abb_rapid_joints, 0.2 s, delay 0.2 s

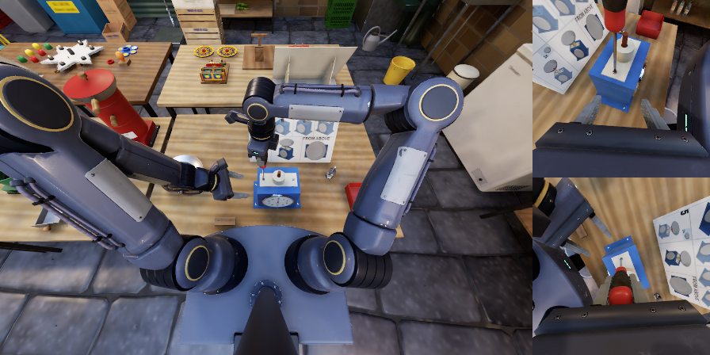R joints 4 49 69 101 -54 87 -172, 364 11 308, 1 -1 -100, 96 -29 1, 29. L joints -6 23 -17 141 79 31 22, 321 89 186, 21 -67 -72, -96 -30 0, 72. Torso joints 573. Base. Head 0 62. Camera 36 0 788, 47 0 -88, 0 -100 0
T_ROB_R: MoveAbsJ [4.3,48.6,69.4,101.2,-53.5,87.2,-171.7], vmax, fine, tool0;
T_ROB_R: g_MoveTo 29.0;
T_ROB_L: MoveAbsJ [-6.4,23.0,-16.9,141.4,78.7,31.2,21.8], vmax, fine, tool0;
T_ROB_L: g_MoveTo 71.8;
Set_torso [573.4];
Set_base [0.0,0.0,0.0];
Set_head [0.0,61.9];

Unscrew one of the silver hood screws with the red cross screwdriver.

T_ROB_R: MoveAbsJ [2.6,45.6,66.2,100.3,-50.4,85.9,-156.9], vmax, fine, tool0;
T_ROB_R: g_MoveTo 0.0;
T_ROB_L: MoveAbsJ [-6.4,22.9,-16.9,141.4,78.6,31.2,21.9], vmax, fine, tool0;
Set_base [0.1,0.1,0.0];
Set_head [0.1,61.8];
